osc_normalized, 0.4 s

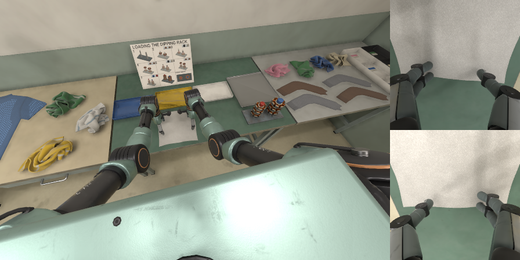R 579 -100 36, 1 4 -100, 100 -4 1, 83, tips 0 -51 146, 12 49 147, -12 50 147. L 587 92 33, 0 -4 -100, -100 4 0, 84, tips 0 51 145, 12 -49 147, -12 -50 147. Base. Camera 119 -15 769, 47 -11 -88, -23 -97 0

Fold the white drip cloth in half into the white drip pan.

[-0.024, 0.001, -0.085, -0.003, -0.005, -0.018, -0.33, 0.000, 0.000, 0.000, 0.000, 0.000, 0.000, 0.000, 0.000, 0.000, -0.013, -0.006, -0.076, -0.003, -0.011, -0.015, -0.33, 0.000, 0.000, 0.000, 0.000, 0.000, 0.000, 0.000, 0.000, 0.000, 0.000, 0.000, 0.000]
